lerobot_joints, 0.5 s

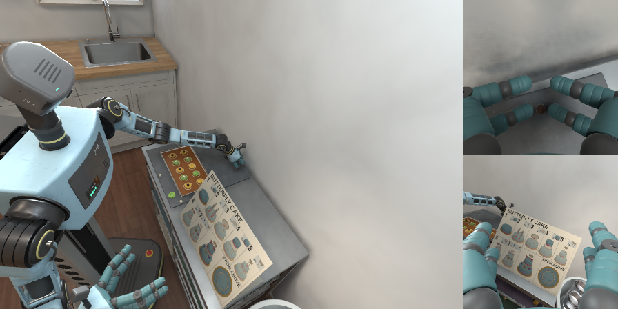R joints -8 7 58 144 -71 95 -141, 329 -267 399, 64 77 -7, 76 -60 26, 112, tips 19 -66 131, 19 66 131, -19 66 131, -19 -66 131. L joints 31 30 -17 55 -153 45 -78, 653 440 33, 61 14 -78, 23 -97 0, 17, tips 19 17 109, 19 -16 109, -19 -16 109, -19 16 109. Torso joints 764. Base. Camera 455 -445 988, 10 70 -71, 99 -1 14
{"right_j1.pos": -7.8, "right_j2.pos": 7.0, "right_j3.pos": 58.4, "right_j4.pos": 143.9, "right_j5.pos": -71.4, "right_j6.pos": 95.5, "right_j7.pos": -141.0, "right_grip.pos": 100, "right_thumb_x.pos": 18.6, "right_thumb_y.pos": -65.8, "right_thumb_z.pos": 131.2, "right_index_x.pos": 18.6, "right_index_y.pos": 65.7, "right_index_z.pos": 131.2, "right_middle_x.pos": -18.6, "right_middle_y.pos": 65.7, "right_middle_z.pos": 131.2, "right_ring_x.pos": -18.6, "right_ring_y.pos": -65.7, "right_ring_z.pos": 131.2, "left_j1.pos": 31.5, "left_j2.pos": 30.3, "left_j3.pos": -16.6, "left_j4.pos": 55.3, "left_j5.pos": -153.0, "left_j6.pos": 45.1, "left_j7.pos": -78.0, "left_grip.pos": 15, "left_thumb_x.pos": 18.6, "left_thumb_y.pos": 16.7, "left_thumb_z.pos": 109.2, "left_index_x.pos": 18.6, "left_index_y.pos": -16.5, "left_index_z.pos": 109.1, "left_middle_x.pos": -18.6, "left_middle_y.pos": -16.3, "left_middle_z.pos": 108.9, "left_ring_x.pos": -18.6, "left_ring_y.pos": 16.4, "left_ring_z.pos": 109.4, "t1.pos": 764.3, "forward.pos": 0.0, "left.pos": 0.0, "turn_left.pos": 0.0}

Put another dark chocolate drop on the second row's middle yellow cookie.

{"right_j1.pos": -7.8, "right_j2.pos": 6.9, "right_j3.pos": 58.3, "right_j4.pos": 143.9, "right_j5.pos": -71.5, "right_j6.pos": 95.5, "right_j7.pos": -141.1, "right_grip.pos": 100, "right_thumb_x.pos": 18.6, "right_thumb_y.pos": -65.8, "right_thumb_z.pos": 131.2, "right_index_x.pos": 18.6, "right_index_y.pos": 65.7, "right_index_z.pos": 131.2, "right_middle_x.pos": -18.6, "right_middle_y.pos": 65.7, "right_middle_z.pos": 131.2, "right_ring_x.pos": -18.6, "right_ring_y.pos": -65.7, "right_ring_z.pos": 131.2, "left_j1.pos": 33.3, "left_j2.pos": 30.5, "left_j3.pos": -21.5, "left_j4.pos": 50.7, "left_j5.pos": -151.4, "left_j6.pos": 41.2, "left_j7.pos": -76.1, "left_grip.pos": 15, "left_thumb_x.pos": 18.6, "left_thumb_y.pos": 16.7, "left_thumb_z.pos": 109.2, "left_index_x.pos": 18.6, "left_index_y.pos": -16.6, "left_index_z.pos": 109.1, "left_middle_x.pos": -18.6, "left_middle_y.pos": -16.1, "left_middle_z.pos": 108.7, "left_ring_x.pos": -18.6, "left_ring_y.pos": 16.1, "left_ring_z.pos": 108.6, "t1.pos": 764.8, "forward.pos": -0.1, "left.pos": 0.0, "turn_left.pos": 0.0}
